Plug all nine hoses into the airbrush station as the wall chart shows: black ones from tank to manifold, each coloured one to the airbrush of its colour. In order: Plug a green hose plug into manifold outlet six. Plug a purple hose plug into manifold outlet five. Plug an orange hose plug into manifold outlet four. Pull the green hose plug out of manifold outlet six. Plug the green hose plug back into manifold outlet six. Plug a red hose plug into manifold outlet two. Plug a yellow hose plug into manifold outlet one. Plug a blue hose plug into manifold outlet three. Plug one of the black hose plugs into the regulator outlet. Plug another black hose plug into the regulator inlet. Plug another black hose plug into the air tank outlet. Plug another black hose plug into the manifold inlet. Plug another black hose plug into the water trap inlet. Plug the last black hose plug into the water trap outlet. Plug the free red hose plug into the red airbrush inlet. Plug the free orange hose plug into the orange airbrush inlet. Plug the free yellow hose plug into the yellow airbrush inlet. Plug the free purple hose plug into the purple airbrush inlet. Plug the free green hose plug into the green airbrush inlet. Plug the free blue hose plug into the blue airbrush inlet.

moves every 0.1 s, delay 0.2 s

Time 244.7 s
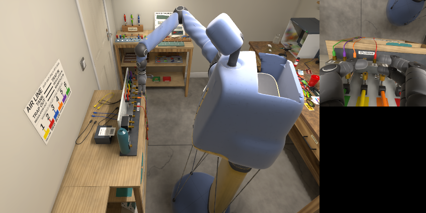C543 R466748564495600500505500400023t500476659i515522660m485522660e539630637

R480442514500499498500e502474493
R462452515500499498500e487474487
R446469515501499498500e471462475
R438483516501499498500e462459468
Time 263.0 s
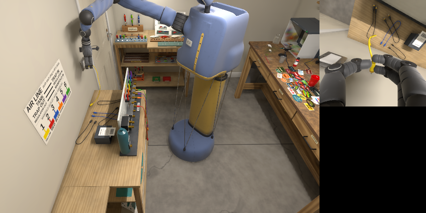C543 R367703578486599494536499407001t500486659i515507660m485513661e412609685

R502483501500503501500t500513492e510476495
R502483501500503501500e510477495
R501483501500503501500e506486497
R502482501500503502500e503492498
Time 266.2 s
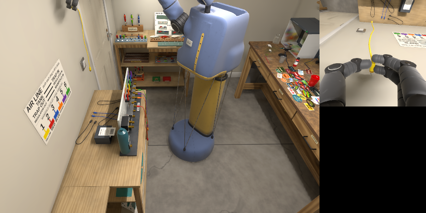C543 R368600580458591498503500400001t500486659i515506661m485513661e460542673

hold
hold
hold
hold
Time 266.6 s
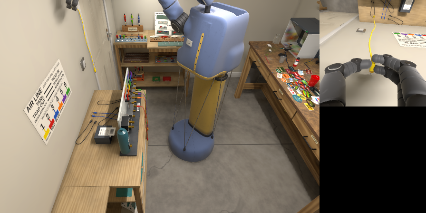C543 R368600580458591498503500400001t500486659i515506661m485513661e460542673

hold
hold
hold
hold
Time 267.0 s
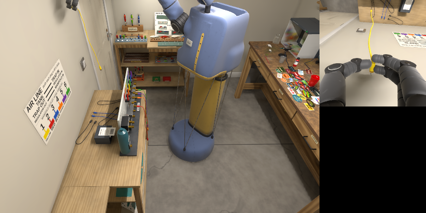C543 R368600581458591498503500400001t500486659i515506661m485513661e460542673

hold
hold
hold
hold
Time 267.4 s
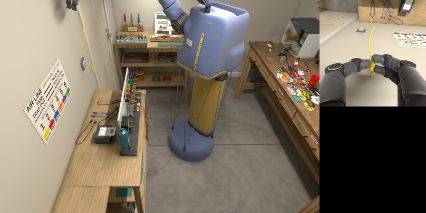C543 R368600580458591498503500400001t500486659i515506661m485513661e460542673

hold
hold
hold
hold
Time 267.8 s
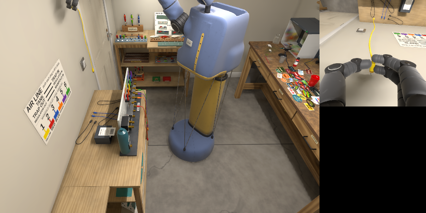C543 R368600580458591498503500400001t500486659i515506661m485513661e460542673

hold
hold
hold
hold
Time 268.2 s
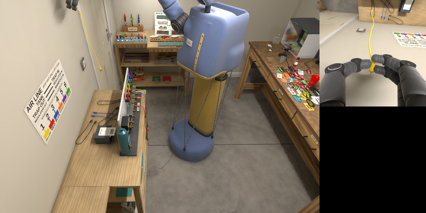C543 R368600580458591498503500400001t500486659i515506661m485513661e460542673

hold
hold
hold
hold
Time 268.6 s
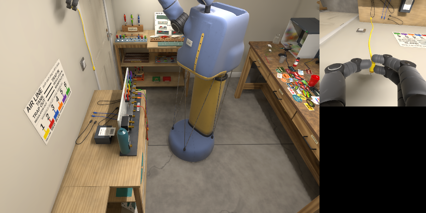C543 R368600580458591498503500400001t500486659i515506661m485513661e460542673

hold
hold
hold
hold
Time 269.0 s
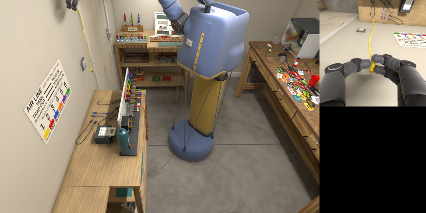C543 R368600580458591498503500400001t500486659i515506661m485513661e460542673

hold
hold
hold
hold
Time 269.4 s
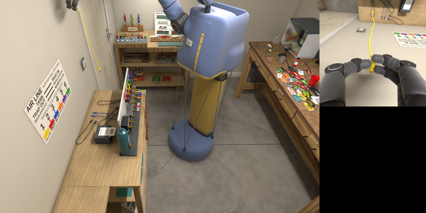C543 R368600580458591498503500400001t500486659i515506661m485513661e460542673

hold
hold
hold
hold
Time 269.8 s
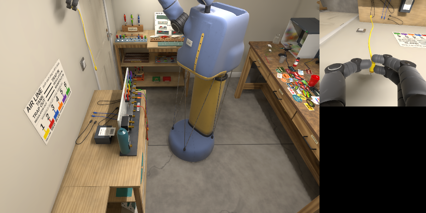C543 R368600580458591498503500400001t500486659i515506661m485513661e460542673

hold
hold
hold
hold
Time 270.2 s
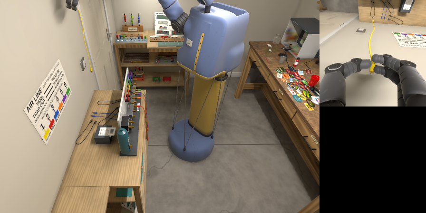C543 R368600580458591498503500400001t500486659i515506661m485513661e460542673

hold
hold
hold
hold
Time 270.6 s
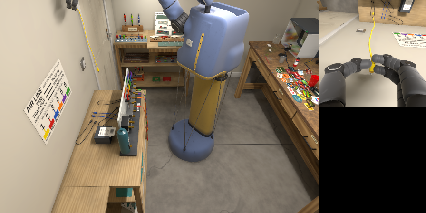C543 R368600580458591498503500400001t500486659i515506661m485513661e460542673

hold
hold
hold
hold
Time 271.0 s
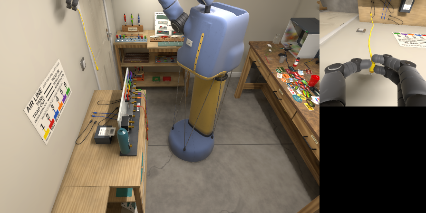C543 R368600580458591498503500400001t500486659i515506661m485513661e460542673

hold
hold
hold
hold
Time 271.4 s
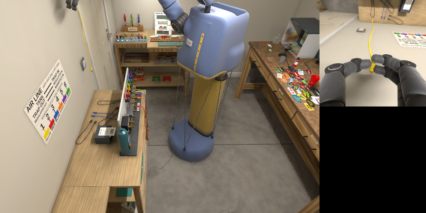C543 R368600580458591498503500400001t500486659i515506661m485513661e460542673

R508498498
R515499496
R523500494501500500500e505497500
R530500492e507495500
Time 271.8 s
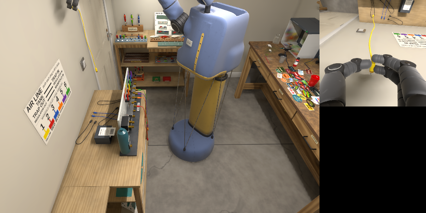C543 R369600580458591498503500400001t500486659i515506661m485513661e460542673

R536500490e508495502
R540501489500500499500t500516490i500487492m500486492e508495503
R544503487500500498500t500517489i500486491m500485492e509494501
R549503486500500497500t500519487i500484490m500483490e511493500
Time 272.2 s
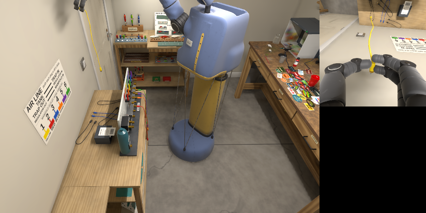C543 R382601577457590499503501400001t500486659i515506661m485513661e464540675

R556504483500500497500e513492499
R563503481500499497500e523486497
R571504479500499496500e530483495
R577504478500500495500e525486494
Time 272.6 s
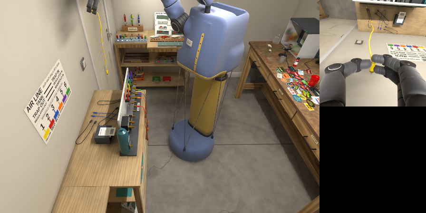C543 R403603571459591499504500400001t500486659i515506661m485513661e470536676

R580504478500500495500e516491492
R578505478500500494500e511494491
R576509477500499494500e509496489
R574512477500499493500e500500487
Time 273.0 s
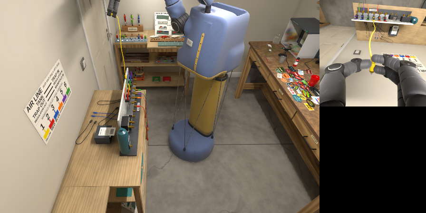C543 R434605564463593499504501400001t500486659i515506661m485513661e482529673

R572519478500499493500e491504485
R569526480500500493500e487506483
R562533482500500493500e484508483
R555538484500500493500e479511482
